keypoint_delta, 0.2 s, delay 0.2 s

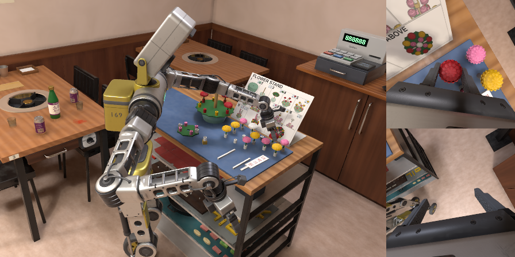R 163 781 795, 38 91 20, 46 0 -89, 110. L 501 932 1558, 42 91 -2, -3 0 -100, 49. Base. Camera 1000, 4 51 86, 100 -7 0

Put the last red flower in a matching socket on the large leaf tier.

R500500500 L490466504502499514498499494 B500500500
